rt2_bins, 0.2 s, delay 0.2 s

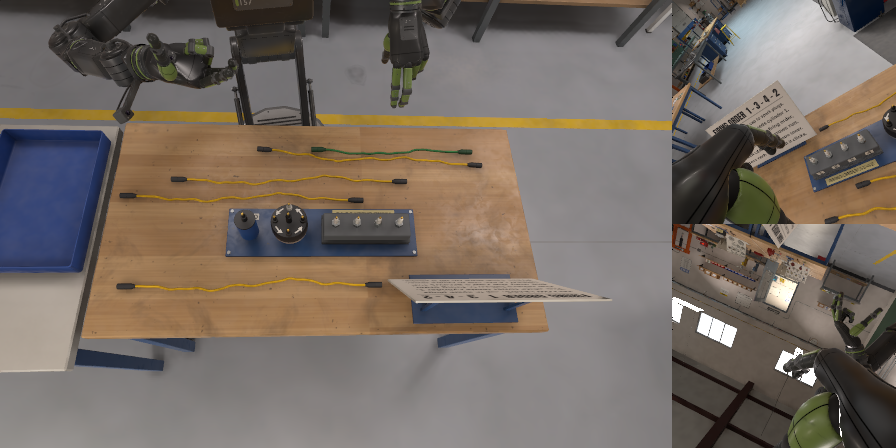R 573 -132 615, 40 34 85, 18 88 -44, 96, tips 15 -12 123, 23 106 124, 6 106 125, -10 40 66, -21 39 60. L 522 239 447, 0 0 -100, -100 0 0, 96, tips 15 12 123, 23 -106 124, 6 -106 125, -10 -40 67, -21 -39 60. Base. Camera 1083 -25 1111, -35 12 -93, 18 98 6

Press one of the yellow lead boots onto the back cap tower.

0 148 122 107 189 196 144 0 128 128 128 128 128 128 128 128 128 128 128 128 128 128 128 128 128 128 128 128 128 0 128 128 128 128 128 128 128 128 128 128 128 128 128 128 128 128 128 128
